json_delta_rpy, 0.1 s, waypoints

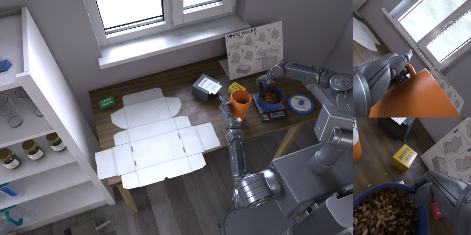R 638 -190 53, -27 -1 -96, 90 36 -26, 0, tips 14 33 104, 17 45 106, 3 42 104, -10 38 102, -24 40 92. L 593 35 132, 68 -72 13, -72 -69 -7, 0, tips 45 -84 65, 19 -38 47, 4 -37 44, -10 -35 40, -24 -36 47. Base. Camera -175 559 1261, 55 -16 -82, -33 -94 -3

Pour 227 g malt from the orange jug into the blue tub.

{"right": {"position": {"x": -0.3, "y": -0.2, "z": 0.3}, "rotation": {"roll": -0.3, "pitch": 0.6, "yaw": -0.2}, "thumb": {"thumb_x": 3.0, "thumb_y": 28.6, "thumb_z": -15.9}, "index": {"index_x": -0.6, "index_y": -19.8, "index_z": -9.4}, "middle": {"middle_x": 0.7, "middle_y": -6.8, "middle_z": -3.9}, "ring": {"ring_x": 0.2, "ring_y": -1.6, "ring_z": -0.8}}, "left": {"position": {"x": 0.3, "y": 0.4, "z": 0.0}, "rotation": {"roll": 0.1, "pitch": 0.0, "yaw": 0.0}, "thumb": {"thumb_x": 0.7, "thumb_y": -0.1, "thumb_z": 0.0}, "index": {"index_x": -0.3, "index_y": -1.1, "index_z": 1.4}, "middle": {"middle_x": -0.1, "middle_y": -2.1, "middle_z": 0.8}, "ring": {"ring_x": -0.2, "ring_y": -1.4, "ring_z": -0.1}, "little": {"little_x": 0.0, "little_y": -0.4, "little_z": 0.2}}, "base": {"forward": 0.0, "left": -0.4, "turn_left": 0.0}}
